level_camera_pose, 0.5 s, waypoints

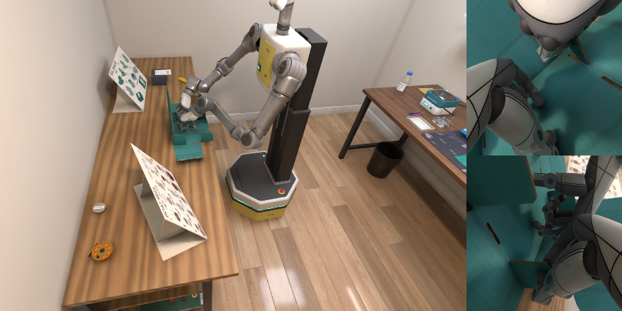R -294 976 1352, -66 73 -18, 23 -3 -97, 0, tips 18 41 122, 20 54 122, 7 49 68, -11 46 60. L -222 1016 1272, -3 100 0, 100 3 8, 25, tips 15 -22 121, 17 -80 123, 7 -47 80, -11 -43 71. Base. Camera 1022, 4 69 72, 100 -6 0
R426744588434573482523497403000t500500500i500500500m500500500r500500500 L444754568497600500600503508025t500500500i500500500m500500500r500500500 B500500500

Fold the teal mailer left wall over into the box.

R427747588455589488523498403000t503527487i505478483 L444758568498600500600502508030t499502503i499494502
